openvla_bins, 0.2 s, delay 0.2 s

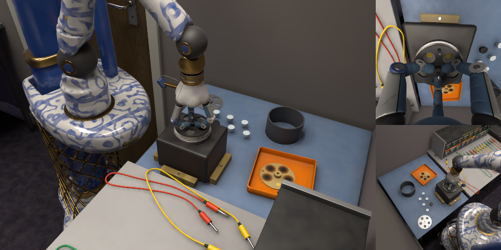R 13 -1 936, 1 76 65, 83 -37 41, 16, tips 0 -17 132, 14 7 132, -14 7 132. Base. Camera 1516, -1 -76 -65

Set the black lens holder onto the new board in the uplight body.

128 128 128 128 128 128 42 128 127 128 130 130 128 126 130 128 128 128 128
